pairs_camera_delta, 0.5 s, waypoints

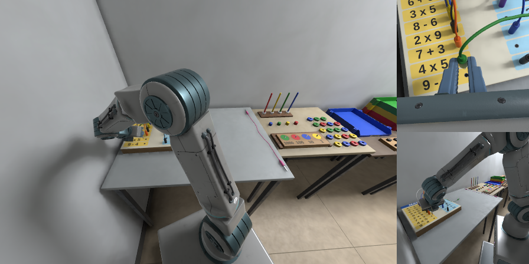R -299 5 674, 6 9 99, 100 6 -7, 13. Base. Head -23 43. Camera 587, 0 -73 -68

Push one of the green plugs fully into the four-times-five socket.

position x=-2 y=-3 z=+29 rotation rx=+0.1 ry=+0.1 rz=+0.0 grip=-12 | base forward=+0 left=+0 turn_left=+0.0
